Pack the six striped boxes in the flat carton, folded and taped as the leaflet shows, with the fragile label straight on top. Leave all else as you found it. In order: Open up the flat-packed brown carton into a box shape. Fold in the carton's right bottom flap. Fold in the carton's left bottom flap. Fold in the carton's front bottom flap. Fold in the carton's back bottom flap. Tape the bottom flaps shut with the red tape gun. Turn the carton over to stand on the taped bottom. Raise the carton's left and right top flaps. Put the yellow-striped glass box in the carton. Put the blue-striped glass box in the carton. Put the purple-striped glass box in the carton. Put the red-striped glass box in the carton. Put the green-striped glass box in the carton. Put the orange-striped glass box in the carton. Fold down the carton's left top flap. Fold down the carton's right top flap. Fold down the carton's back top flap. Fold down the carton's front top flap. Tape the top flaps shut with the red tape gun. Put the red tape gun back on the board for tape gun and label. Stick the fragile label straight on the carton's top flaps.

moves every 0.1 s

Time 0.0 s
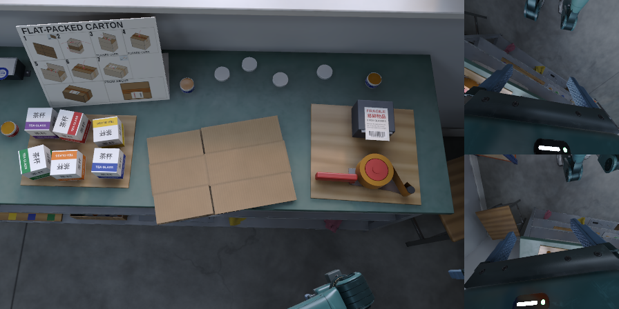C572 R664766257500600499406499465110e712732204 L567760243500600500406500465110e501720210

hold
B500501500
B501503498
B502507497
B503511495
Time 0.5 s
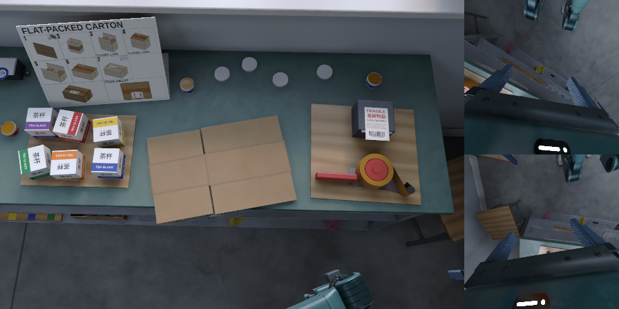C572 R664766257500600499406499465110e711732203 L567760243500600500406500465110e500720210

B504515493
B505518492
B506521491
B507523489
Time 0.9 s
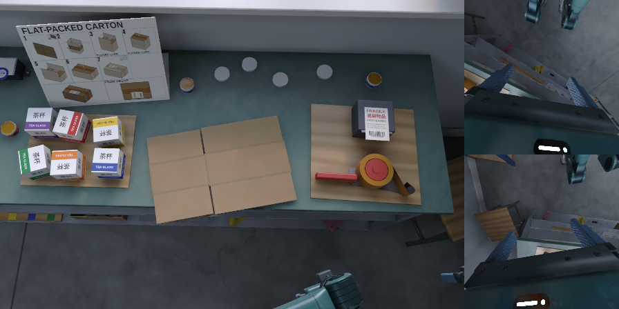C572 R658766255500600499406499467110e705732200 L561760243500600500405500467110e494720212

B508526487
B509529486
B510532486
B510534485
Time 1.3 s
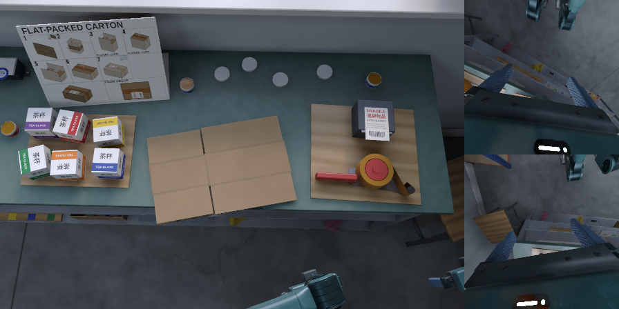C572 R649766251500600499404499471110e693732195 L551760243500600500404500471110e483720215

B510535484
B511536483
B512537482
B512538482
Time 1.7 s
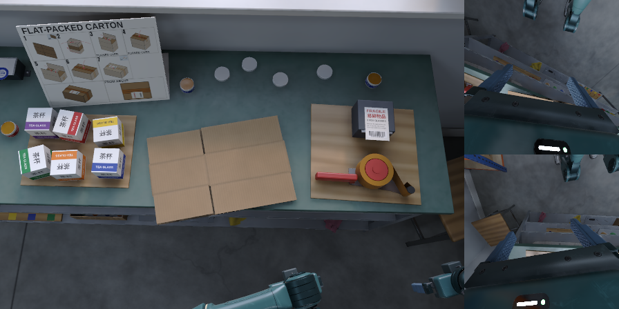C572 R637766247500600499403499476110e679732189 L539760244500600500403500476110e470720220

B511539482
B511539482
B512539482
B512539482
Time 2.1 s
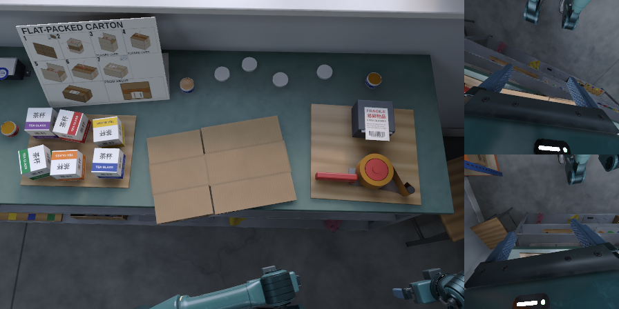C572 R626766244499600499402499481110e663732183 L528759245500600500402500481110e456720225

B512538482
B511537483
B511535483
B510534484
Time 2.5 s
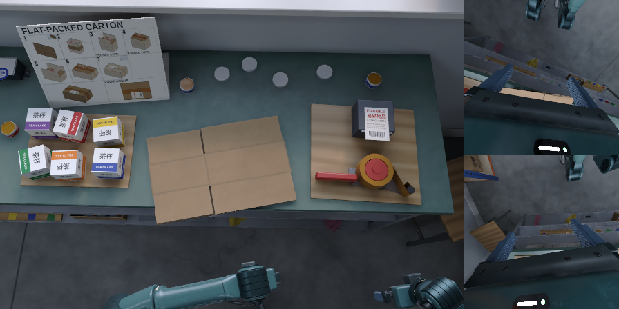C572 R612766241500600499401499486110e647732178 L514760248500600500401500487110e443720231

B509532485
B509529487
B508526488
B507524488
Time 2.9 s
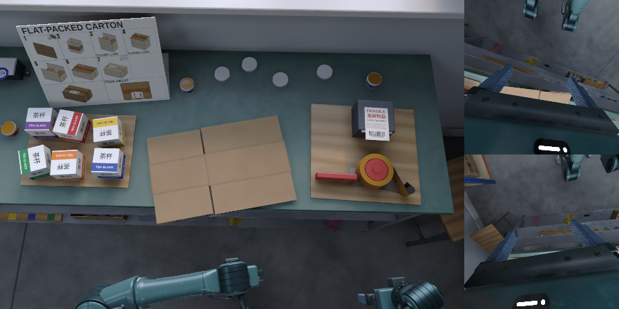C572 R602766239499600499400499490110e635732175 L505760251500600500400500491110e433720236

B506522490
B506519491
B504515493
B503511495
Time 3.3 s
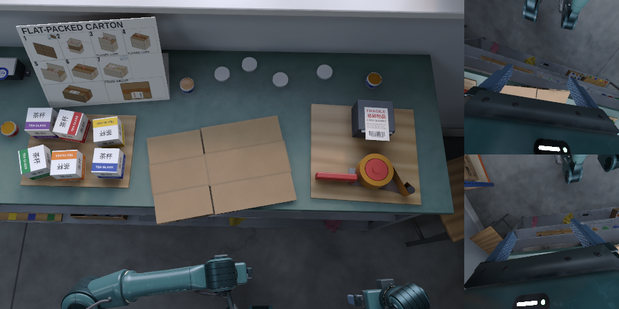C572 R596766238500600499400500493110e627732173 L499760252500600500400500493110e426720240

B502508497
B502504498
hold
hold
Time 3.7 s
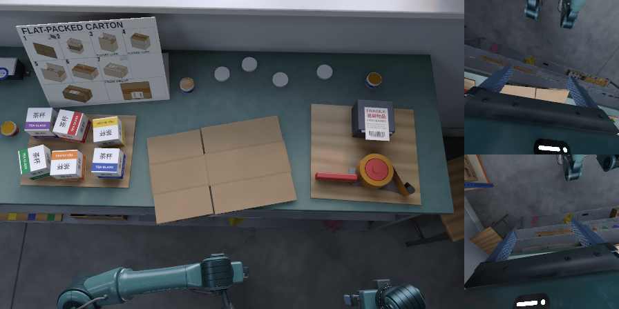C572 R594766238500600499400499494110e625732173 L497760253500600500400500494110e424720241

hold
hold
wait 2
R500499500 L500499500
R500496500e500496500 L500496500e500496500
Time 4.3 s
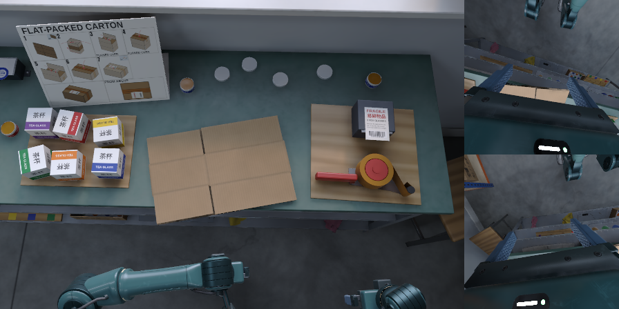C572 R594766238499600499400499494110e625732173 L497759253500600500400500494110e425720241

R500491500e500490500 L500491500e500490500
R500486500e500485500 L500486500e500485500
R500481500e500481500 L500481500e500482500
R500477500e500479501 L500477500e500479500
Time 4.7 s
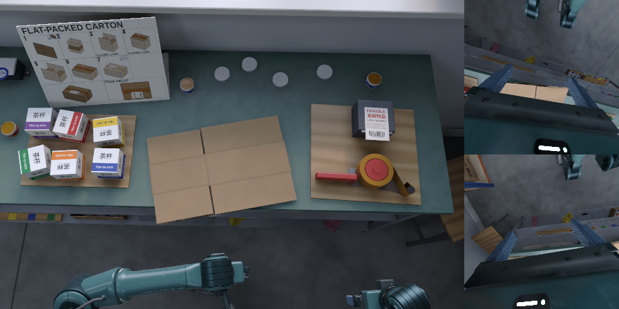C572 R594761238499600499400499494110e625726173 L497755253500600500400500494110e425714241

R500473500e500476501 L500473500e501476499
R500474500e500477501 L500474500e501477499
R500477500e500478500 L500477500e500478500
R500480500e500479500 L500480500e500479500
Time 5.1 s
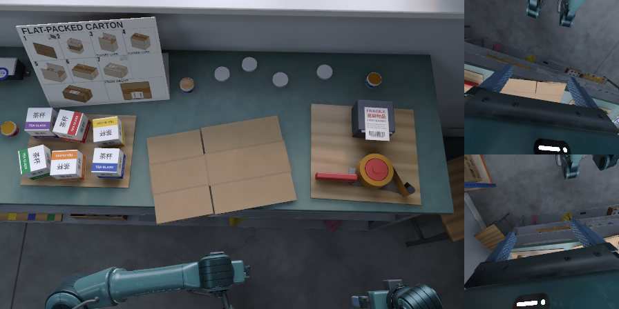C572 R594749238499600499400499494110e624716173 L497742253500600500400500494110e425704241

R500480500e500479500 L500480500e500479500
R500478500e500479500 L500479500e500479500
R500479500e500479500 L500479500e500479500
R500481500e500480500 L500481500e500480500
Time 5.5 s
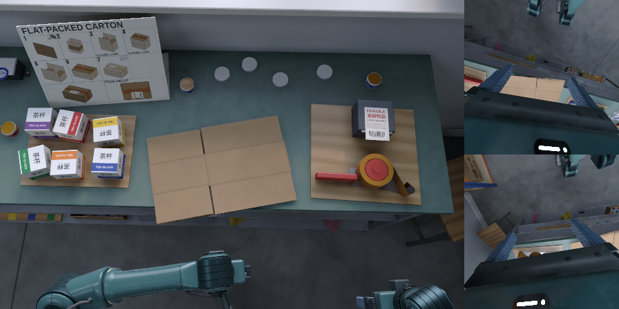C572 R594740238499600499400499494110e624707173 L497734253500600500400500494110e425695241

R500480500e500480500 L500480500e500480500
R500480500e500480500 L500480500e500480500
R500479500e500480500 L500479500e500479500
R500480500e500480500 L500481500e500480500
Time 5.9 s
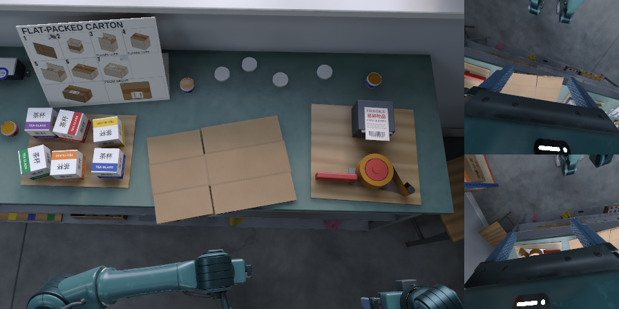C572 R594731238499600499400499494110e624699173 L497725253500600500400500494110e425686241

R500481500e500480500 L500481500e500481500
R500482500e500480500 L500481500e500481500
R500481500e500480500 L500481500e500480500
R500480500e500480500 L500480500e500480500
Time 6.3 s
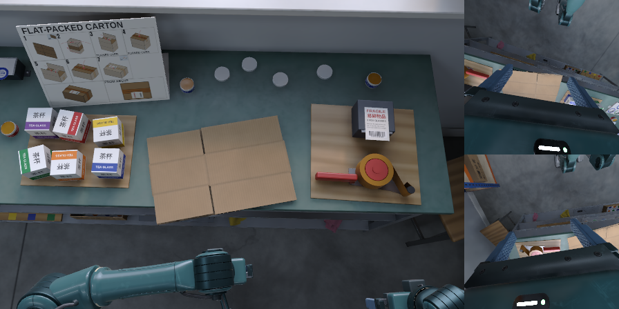C572 R594724238499600499400499494110e624690173 L497717253500600500400500494110e425678241

R500480500e500480500 L500480500e500480500
R500479500e500480500 L500479500e500480500
R500480500e500480500 L500481500e500480500
R500482500e500481500 L500482500e500481501
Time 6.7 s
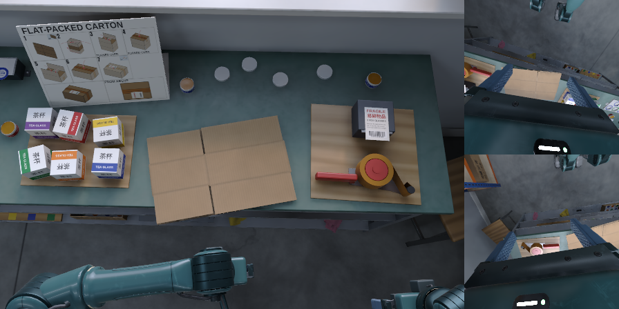C572 R594714238499600499400499494110e624681173 L497708253500600500400500494110e425669241

R500485500e501482499 L500484500e499481501
R500489500e501485499 L500488500e499485501
R500494500e500492500 L500494500e499492501
hold
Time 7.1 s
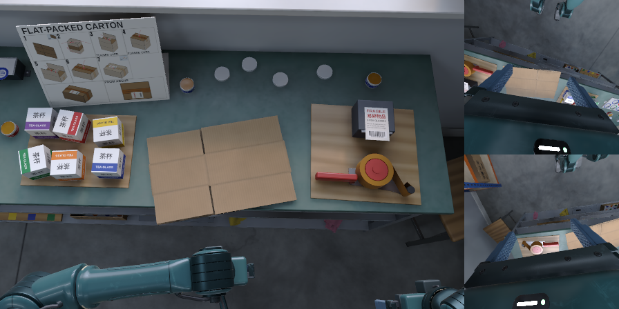C572 R594709238499600499400499494110e625675173 L497703253500600500400500494110e425663241

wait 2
L500499500
hold
R500500500500500500460 L502501500499499499460
R500500500500500500460 L505502500498499497460
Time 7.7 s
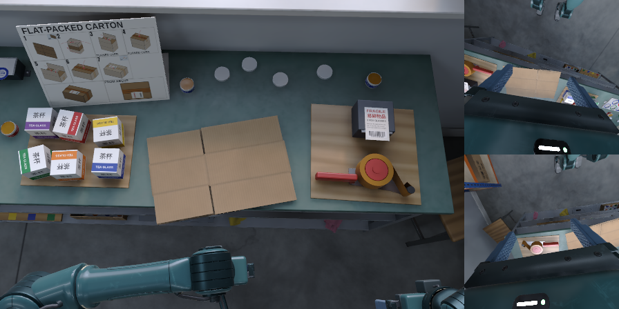C572 R594709238499600499400499494109e625675173 L498703253501600499400501494109e425663241

R500500500500500500460 L511504499495497494460
R500499500500500500460 L517507499493495490460
R500499500500500500460 L522509499491494488460
R500500500500500500460 L524509499490494487460
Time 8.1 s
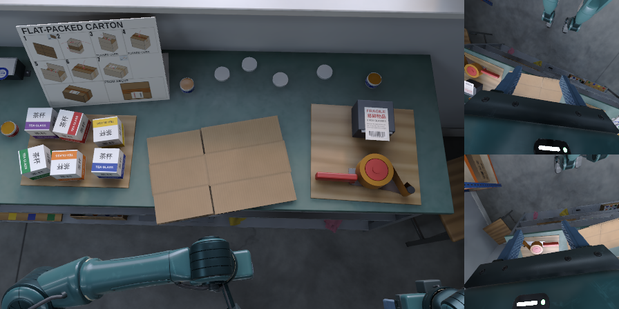C572 R594709238499600499400499494073e625675173 L504706252514599490402512487072e425668244

R498501501500501501468 L524509499489493486460
R496501503500503503500 L524508500489492486460
R493502506500506506500 L523507502489492487460
R489504510499509509500 L522505503490491487500
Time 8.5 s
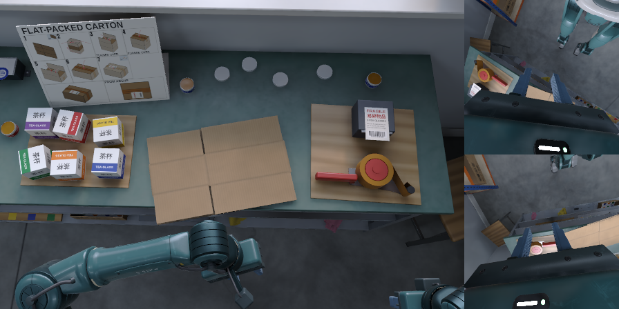C572 R592710239495600500400495498041e625676174 L514709253534591477408528473036e425677247

R487506512499511511500 L522503505490490488500
R485506514499513513500 L521502506490490488500
R484506514499514514500 L520502507490489488500
R484505514500514514500 L519502507489489489500e496515502
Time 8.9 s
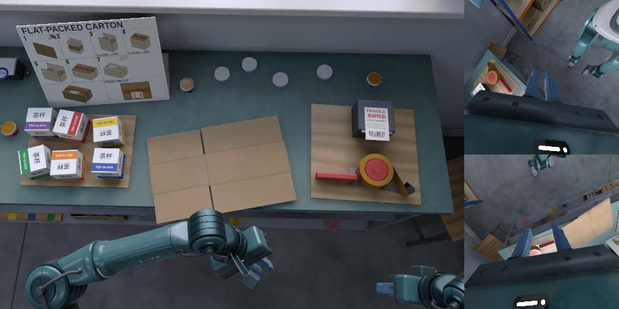C572 R586712245477597500404477517041e626679178 L523710255554579471420538455014e424685249

R485505514500513513500 L518501509489489489500
R485505515499513513500 L517501511490488490500
R485505515499513513500 L515501513490487491500
R485504515499513513500 L513501514489487491500
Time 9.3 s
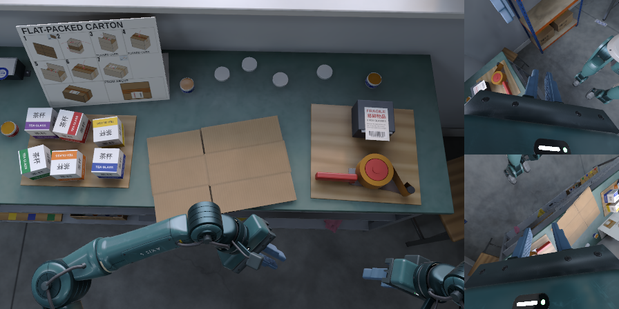C572 R580715251459591505415460536041e627683180 L531711260570566471435540436014e424692250

R485502515497513514500 L513501515489487491500
R486501515495513513500 L513501515489487492500
R487501515494512513500 L512501516489487492500
R487500515494512513500 L510502516489488492500
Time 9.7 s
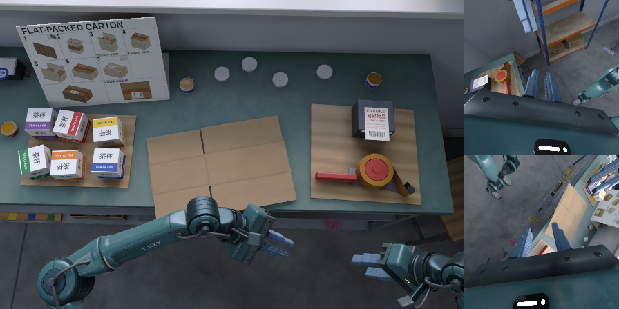C572 R574716257444582509433449553041e628687183 L536711266582552476454535418014e423698251

R487500514494512513500 L508503518489487493500
R487499515494512513500 L506504519488487494500
R487499515494512513500 L505504520488487494500
R487499516493512513500 L504505521488486494500
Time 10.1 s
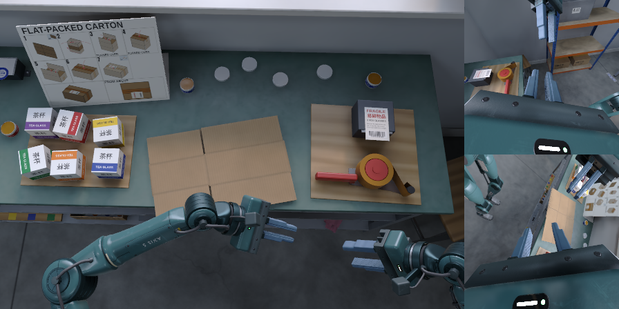C572 R568715264431571513455444569041e629693187 L539713274591539484474523406014e423704250

R488500515493512513500 L503505520488486494500
R489499515493512513500 L503505521488487494500
R489499515493511512500 L502506521489487495500
R489499516492510513500 L501507521489487495500
